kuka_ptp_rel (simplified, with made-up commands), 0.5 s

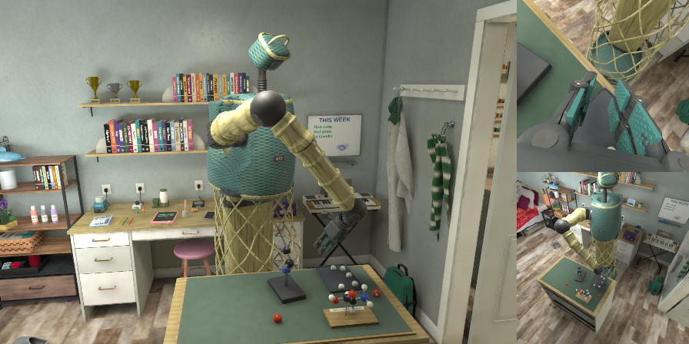R joints 109 6 38 102 142 62 44, 533 7 133, -56 -15 -81, -21 98 -4, 29. Torso joints 813. Camera 1572 -811 769, -86 44 -25, 46 89 -1

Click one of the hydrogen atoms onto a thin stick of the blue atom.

PTP_REL {A1 -9.37, A2 -5.53, A3 2.08, A4 -11.96, A5 2.60, A6 9.75, A7 -6.01}
